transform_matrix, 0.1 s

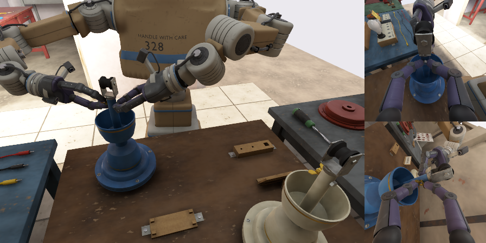R 442 -176 993, 23 96 -14, 47 2 88, 12, tips 0 -24 146, 0 5 145. L 448 -128 985, -17 -86 -49, -98 19 0, 5, tips 0 11 146, 0 -11 146. Base. Camera 889 9 1263, -79 3 -61, 4 100 1
right matrix: -0.851 0.472 0.230 0.442 0.271 0.019 0.963 -0.176 0.450 0.881 -0.144 0.993; gripper: 0.012; thumb: 0.000 -0.024 0.146; index: 0.000 0.005 0.145
left matrix: -0.098 -0.981 -0.167 0.448 -0.476 0.194 -0.858 -0.128 0.874 -0.005 -0.486 0.985; gripper: 0.005; thumb: 0.000 0.011 0.146; index: 0.000 -0.011 0.146
base: 0.000 0.000 0.000

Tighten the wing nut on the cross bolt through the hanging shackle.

right matrix: -0.505 0.831 0.234 0.445 0.246 -0.121 0.962 -0.177 0.827 0.544 -0.143 0.989; gripper: 0.009; thumb: 0.000 -0.022 0.145; index: 0.000 0.004 0.145
left matrix: -0.099 -0.981 -0.166 0.448 -0.476 0.193 -0.858 -0.128 0.874 -0.006 -0.486 0.986; gripper: 0.000; thumb: 0.000 0.001 0.142; index: 0.000 0.004 0.140
